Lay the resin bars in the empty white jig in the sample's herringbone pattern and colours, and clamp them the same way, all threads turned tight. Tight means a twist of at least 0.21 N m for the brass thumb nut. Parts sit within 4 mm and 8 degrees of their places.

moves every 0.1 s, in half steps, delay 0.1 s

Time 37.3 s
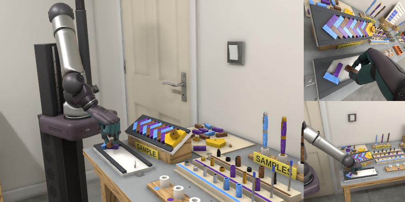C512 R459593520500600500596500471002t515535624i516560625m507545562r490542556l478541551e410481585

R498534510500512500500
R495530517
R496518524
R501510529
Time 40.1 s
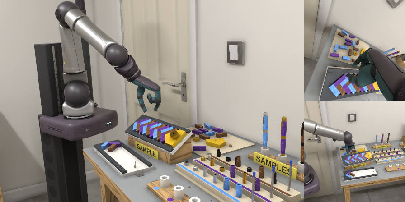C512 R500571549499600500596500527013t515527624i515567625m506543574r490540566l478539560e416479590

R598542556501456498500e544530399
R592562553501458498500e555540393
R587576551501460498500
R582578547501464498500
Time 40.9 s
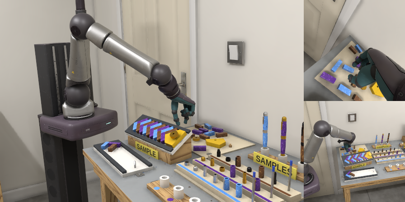C512 R529593565500600500575500566013t515527624i515567625m506543574r490540566l478539560e438495561

hold
hold
R498498499501500498500
hold
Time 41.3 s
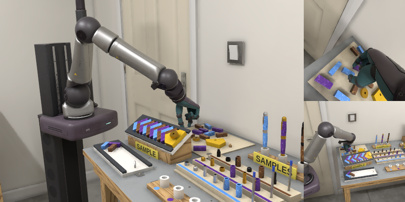C512 R531595566500600500573500568013t515527624i515567625m506543574r490540566l478539560e440496560

hold
R496518500500498500500
R496534500t500504500i500496500
R496534500
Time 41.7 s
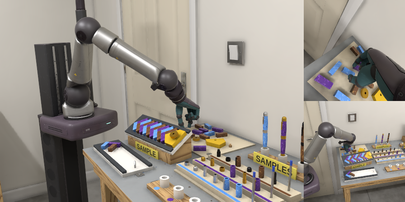C512 R531598566500600500573500569012t515528624i515567625m506543574r490540566l478539560e441497559

R497522501500498500500t500504500i500496500
Rt500503500i500496500
Rt500503500i500496500
Rt500503500i500495500
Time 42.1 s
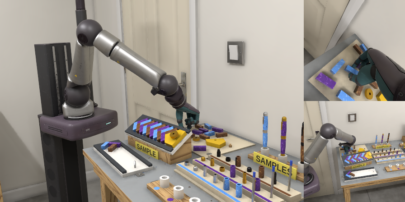C512 R531601566500600500572500569005t515532624i515561625m506543574r490540566l478539560e442499557

Rt500503500i500495500
Rt500502499i500497499
Rt501507498i501493497m500500498r500500498l501501498
Rt501512496i502489495m500500497r500500497
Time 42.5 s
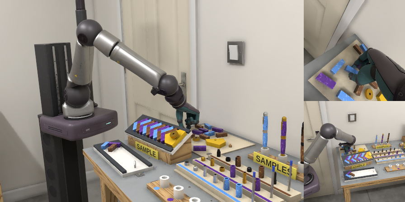C512 R531601566500600500572500569003t515533624i516559625m506544574r490540565l478539559e442499557

Ri502489496m500500497l501501497
Rt502512496m500500497r500500497
R496498500m500500497r500500497l501500498
Rm500500497r500500497l500500498
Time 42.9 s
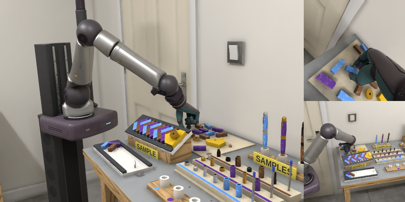C512 R531601566500600500572500569002t515534624i516559625m506544570r490540562l479540556e442499557

Rt501511497m500500497r500500497l500500498
hold
Rm500500497r500501497l500501498
hold
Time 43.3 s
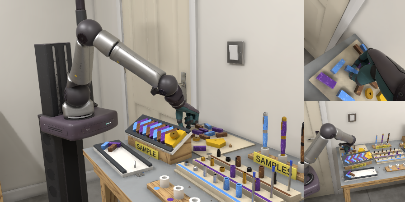C512 R530601566500600500572500569002t515534624i516559625m506544566r490540558l478540553e442499557

R498482499m500500497l500501498
R498454499500502500500
R490430493500510500500m500501498r500501499l500501499
R478420486500524500500
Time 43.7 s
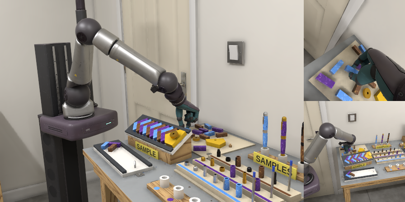C512 R530595566500600500573500568003t515534624i516559625m507544563r490541557l478541551e440496560

R466430479500536500500
R461446474500544500500r500502499
R457458473500548500500
R457464473500550500500
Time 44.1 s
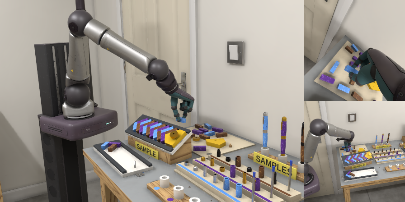C512 R524585562500600500587500549003t515534624i516559625m507545563r490543556l478542551e430488570

R457466473500550500500
R458468471500548500500
R456468470500548500500
R455468472500548500500
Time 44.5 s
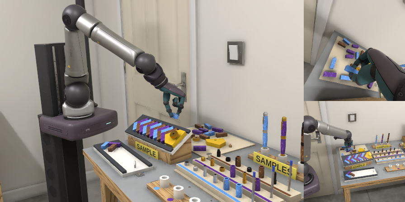C512 R517579557500600500598500521003t515534624i516559625m507545563r490543556l478542551e423482581

R457466473500548500500
R458466471500550500500
R458470471500548500500
R457474473500548500500
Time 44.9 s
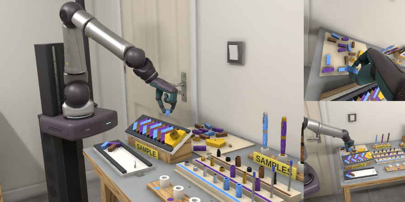C512 R510574552500600500600500492003t515534624i516559625m507545563r490543556l478542551e419479593

R457480473500548500500
R457486473500550500500
R457492473498550499500
R458494471497548501500
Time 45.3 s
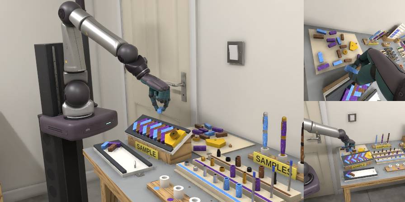C512 R504571547500600500593500464003t515534624i516559625m507545563r490543556l478542551e415478602

R458496471499548502500
R458496471500548500500
R458496471500550500500
R455500472500550500500
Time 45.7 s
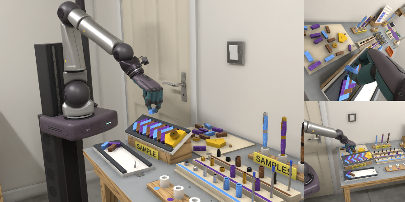C512 R497571542500600500579500439003t515534624i516559625m507545563r490543556l478542551e413478607

R456504470500550500500
R456510470500550500500
R458516471500550500500
R458518471500550500500
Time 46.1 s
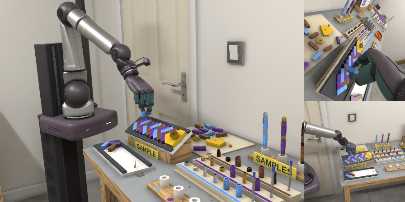C512 R489572537500600500558500418003t515534624i516559625m507545563r490543556l478542551e412478608

R458522471500548500500
R458526471500548500500
R458528471498550499500
R458530471498550499500t502512497
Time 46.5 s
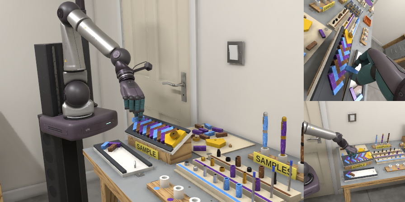C512 R482577532500600500532500405003t515534624i516559625m507545563r490543556l478542551e414478606

R458530471498550499500
R458532471500550500500
R457536473500550500500
R458544471500550500500
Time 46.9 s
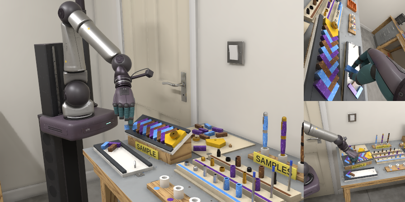C512 R475582527500600500503500400003t515534624i516559625m507545563r490543556l478542551e416478600

R458552471500550500500
R458556471500548500500
R466548477499540502500
R480528487
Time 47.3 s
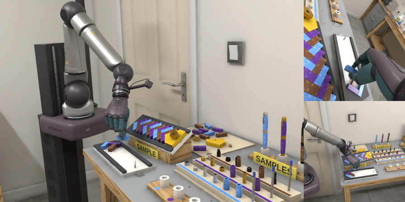C512 R469591522500600500475500403003t515534624i516559625m507545563r490543556l478542551e421480590

R489512495
hold
hold
hold
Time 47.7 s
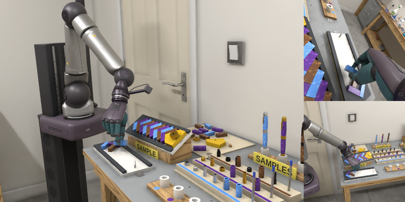C512 R468593522499600500471500404003t515534624i516559625m507545563r490543556l478542551e423480588

R499514502501496498500
R498526504501492498500
R492532509500492500500
R486528513500494500500
R480518515
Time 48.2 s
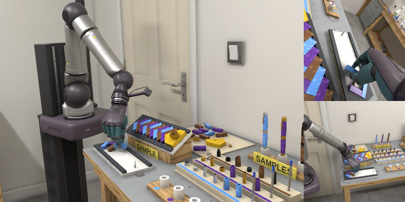C512 R467597522500600500475500403003t515534624i516559625m507545563r490543556l478542551e424481587

R475510513
R473502512
R474500509t501509497i501492498
R484500506t500503499i500497499
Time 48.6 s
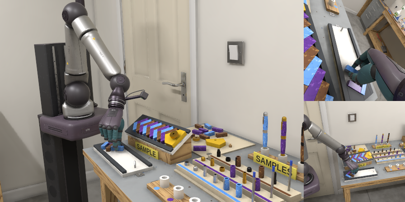C512 R463599525500600500475500403003t515534624i516559625m507545563r490543556l478542551e422480589

R492502503t500499500i500501500
Rt500497500i500503500
Rt500497500
hold
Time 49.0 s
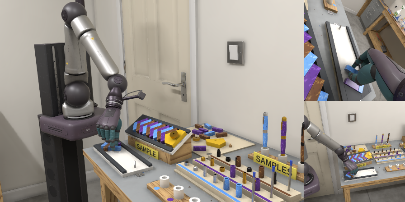C512 R462599525500600500475500403006t515532624i516562625m507545563r490543556l478542551e422480589

Rt500498500m500500502r500499502l500499501
Ri500501500m500499507r500498506l501498505
Rm500499505r500498504l500499503
R497484501t500499500i499501500m500498505r500497504l501499505
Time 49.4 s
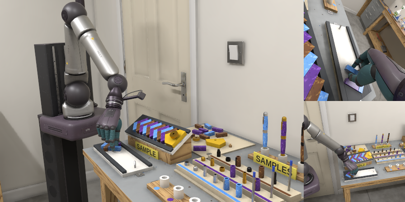C512 R462599525500600500475500403009t515530624i516564625m507544567r490542560l478540554e422480589

R499456502m500499504r500498503
R507436505500490500500m500500504r500499503l501499503
R520432513500476500500t500499500i500501500m500500502r500500502
R535444520500464500500m499500502r500500502l500500501
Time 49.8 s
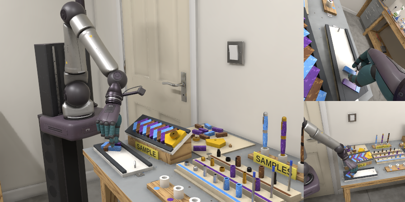C512 R463592526500600500478500402009t515529624i515564625m507543572r490539563l479539558e418478596

R544458524500456500500m499501502l500500501
R546468524500454500500
R546472524500454500500r500501501
R545472526499454497500
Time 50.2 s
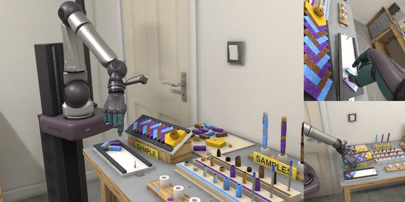C512 R470585529499600500503500400011t515529624i515566626m506544574r490539565l479539559e415478603

R547474527499452497500
R545474526500452500500
R546474524500452500500
R546474524500454500500
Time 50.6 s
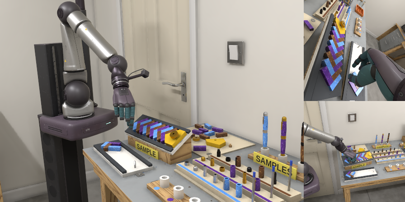C512 R478581534500600500531500405011t515529624i515566626m506544574r490540566l479539559e413478607

R546474524501454498500
R546474524501454498500
R546474524500452500500
R546474524500452500500
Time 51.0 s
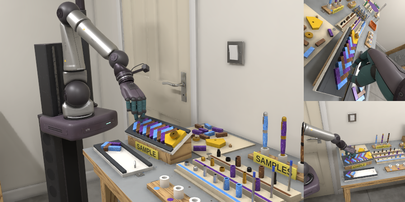C512 R487576538500600500555500417011t515529624i515566626m506544574r490540566l479539559e412478609

R546476524500452500500
R545482526500452500500
R547490527500452500500
R545498526500452500500
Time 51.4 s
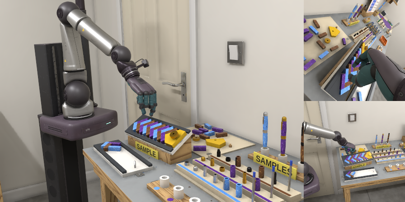C512 R495572543500600500577500436011t515529624i515566626m506544574r490540566l479539559e413478607

R548502525501452498500
R546504524501452498500
R546506524501454498500
R545510526500454500500
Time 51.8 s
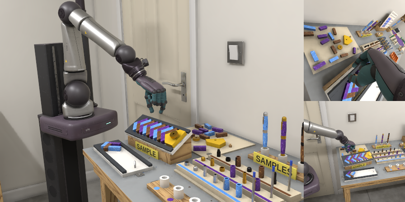C512 R502573546500600500590500456011t515529624i515566626m506544574r490540566l479539559e415478603

R547516527500452500500
R545522526500452500500e523510436
R546526524501452498500e526512431
R544526524501454498500e527516429
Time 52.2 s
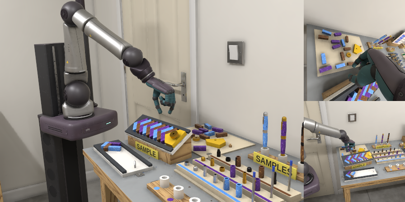C512 R512576552499600500599501486011t515529624i515566626m506544574r490540566l479539559e421479591

R545528526501454498500
R545528526501454498500
R545528526501454498500
R545528526500454500500
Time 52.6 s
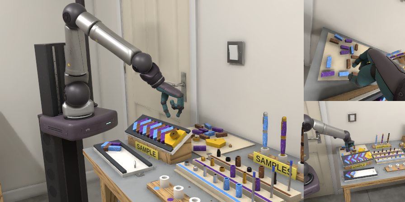C512 R520581556500600500599500514011t515529624i515566626m506544574r490540566l479539559e426483579

R545528526500452500500
R545528526500452500500
R545528526501454498500
R545530526501454498500
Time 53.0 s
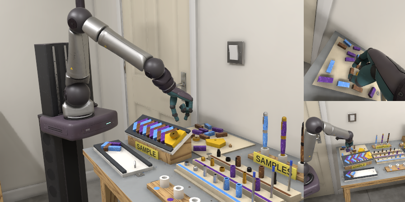C512 R528586560499600500591500541011t515529624i515566626m506544574r490540566l479539559e434489568

R546530524499454497500
R545534526500454500500
R545536526500454500500
R536534522500462500500
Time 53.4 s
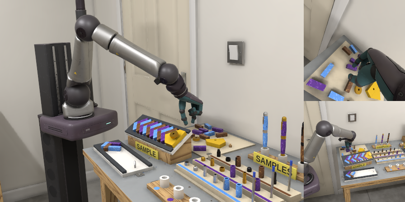C512 R536592565500600500576500565011t515529624i515566626m506544574r490540566l479539559e444498560

hold
R507508505
hold
hold
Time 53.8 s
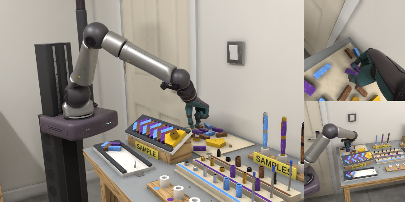C512 R540595567500600500567500574011t515529624i515566626m506544574r490540566l479539559e448502558

hold
R498516499
R498532499t500504500i500495500
R497534501
R497522501t500504500i500494500
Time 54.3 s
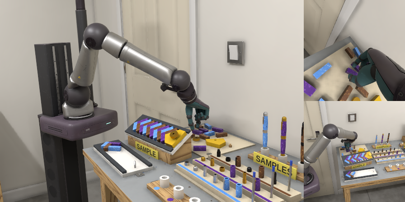C512 R540599567500600500567500574008t515530624i515563626m506544574r490540566l479539559e449503556

Rt500503500i501494500
Rt500501500i501496500
Rt501504499i501495498
Rt501509497i501491496m500500497r500500497l500500498
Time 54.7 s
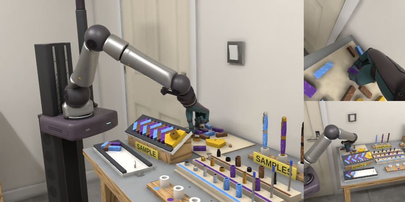C512 R540600567500600500567500574004t515532624i516559626m506544574r490540566l479539559e450504556

Rt501513496i501488495l501500497
Ri502489496m500500497r500500497
R498484499i502488496m500500497r500500497l501501498
R498458499m500500497l500500498
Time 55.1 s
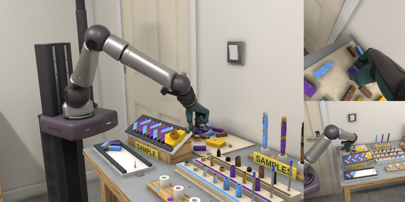C512 R540601567500600500567500574003t515533624i516558625m506544571r490540562l479539556e449504556

R489432495500504500500m500500497r500500497l500500498
R471420485500510500500
R447422471500520500500i502489496m500500497r500500497l500501498
R426430455500530500500
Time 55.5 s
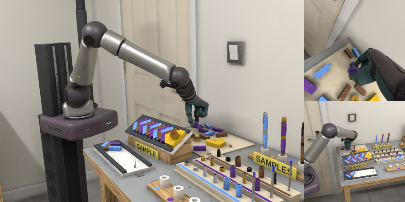C512 R538590565500600500570500572003t515533624i516558625m506544568r491540559l479540554e443497560

R410436446500536500500m500500497r499501498l500501498
R402440440500540500500
R400442439500542500500t502512496m500500497r500501499l500501499
R399442437500542500500
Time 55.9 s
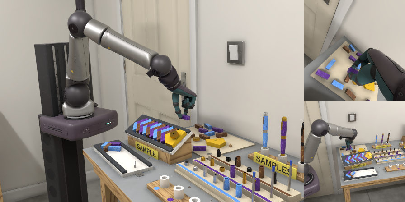C512 R523579556500600500583500555003t515533624i516558625m506545565r490541557l478541552e427487570

R398446438500542500500r500502499l500501499
R396454438500542500500
R394470437502544501500
R394490437501544503500
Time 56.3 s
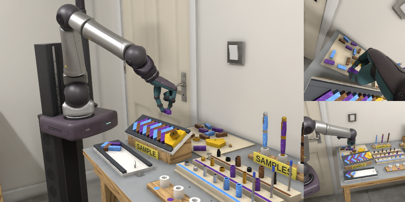C512 R506570545501600500595499532003t516533624i516558625m506545563r490543556l478542551e417481583

R395512435499544502500
R397534436499542502500
R398550438500542500500
R402558440500540500500
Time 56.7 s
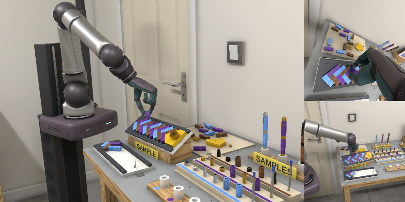C512 R488573534500600500600500507003t516533624i516558625m506545563r490543556l478542551e413479590

R405562443500538500500
R410566446499536502500
R417568451499534502500
R424568454499532502500
